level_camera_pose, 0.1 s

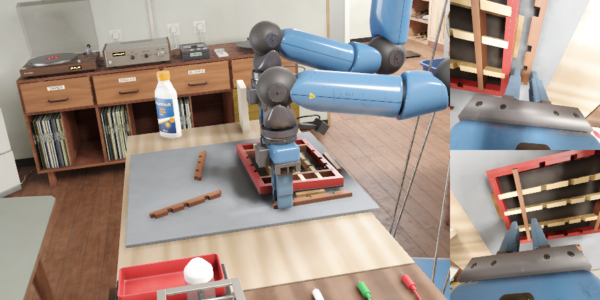R 66 429 1169, -3 100 -3, 16 -3 -99, 27. L 74 475 921, 0 100 0, 19 0 -98, 22. Base. Camera 499, -3 37 93, 100 8 0
R517607542497600497516497401027 L518619480500600500519500402022 B500500500

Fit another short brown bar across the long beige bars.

R517607542496600497516497401027 L518620480500600500519500402000
